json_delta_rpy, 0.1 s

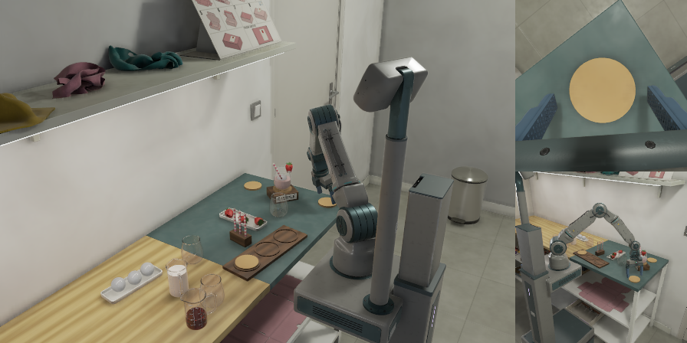R 384 -464 39, -13 -22 -97, -86 51 0, 104. Base. Camera -399 1248 1015, 51 -76 -42, -84 -55 -2

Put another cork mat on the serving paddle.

{"arm": {"position": {"x": -1.0, "y": -1.4, "z": -5.5}}}
